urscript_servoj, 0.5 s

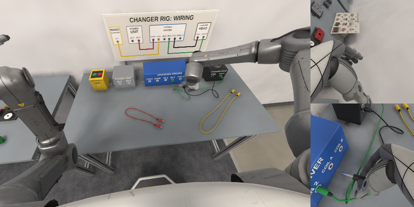R joints 79 57 -98 93 -119 61 -14, 666 -257 55, 44 40 -81, 6 -91 -42, 0, tips 18 40 121, 19 62 123, 7 48 68, -11 47 60. L joints 27 17 14 141 -17 -94 119, 557 451 441, 100 -6 5, -7 -95 31, 104, tips 9 10 133, 25 -112 135, 7 -113 135, -11 -113 131. Torso joints 758. Base. Head -7 53. Camera 130 -9 628, 60 -7 -80, -12 -99 0
servoj([1.3711, 1.0022, -1.7080, 1.6289, -2.0830, 1.0622, -0.2378]) # right
rq_move(255) # right
set_thumb([0.018, 0.040, 0.121]) # right
set_index([0.019, 0.062, 0.123]) # right
set_middle([0.007, 0.048, 0.068]) # right
set_ring([-0.011, 0.047, 0.060]) # right
servoj([0.4775, 0.2986, 0.2375, 2.4684, -0.3046, -1.6347, 2.0817]) # left
rq_move(0) # left
set_thumb([0.009, 0.010, 0.133]) # left
set_index([0.025, -0.112, 0.135]) # left
set_middle([0.007, -0.113, 0.135]) # left
set_ring([-0.011, -0.113, 0.131]) # left
set_torso([0.758])
set_base([0.000, 0.000, 0.0000])
set_head([-0.1202, 0.9228])

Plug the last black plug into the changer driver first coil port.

servoj([1.3599, 0.9574, -1.6850, 1.5439, -2.0475, 1.0934, -0.1840]) # right
set_thumb([0.019, 0.052, 0.117]) # right
set_index([0.021, 0.051, 0.118]) # right
set_middle([0.007, 0.049, 0.066]) # right
set_ring([-0.011, 0.047, 0.059]) # right
set_base([0.000, 0.000, 0.0001])
